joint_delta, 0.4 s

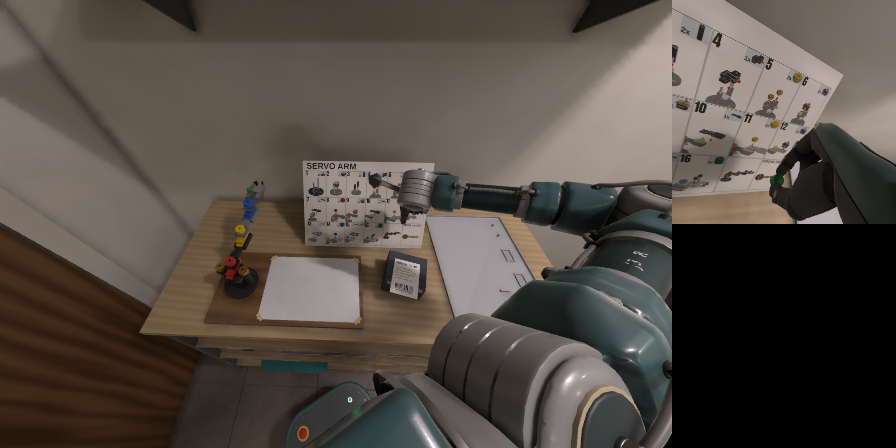R joints 126 91 -144 121 42 -79 101, 412 -446 176, 0 0 -100, 50 -87 0, 3, tips 15 33 124, 16 58 125, 7 45 63, -11 43 56, -22 42 51. Torso joints 769. Base. Head -29 50. Camera 119 -43 686, 56 -31 -77, -49 -87 0

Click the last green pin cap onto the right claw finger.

R344365675485550549464497t501510497i502490496m500499501r500499500l501500500 B500500500 E500500
